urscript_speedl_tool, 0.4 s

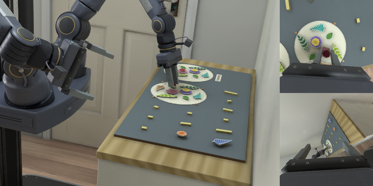R -74 406 1036, 80 42 43, -37 91 -20, 110. L 177 596 1516, 26 95 -17, -55 0 -84, 28. Base. Camera 653, 3 39 92, 100 -8 0

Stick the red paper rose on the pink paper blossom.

speedl(in_tool([0.000, 0.000, 0.000, 0.00, 0.00, 0.00]), a=5) # right
rq_move(0) # right
speedl(in_tool([-0.003, -0.007, 0.007, 0.00, 0.00, 0.00]), a=5) # left
rq_move(190) # left
set_base([0.000, 0.000, 0.000])
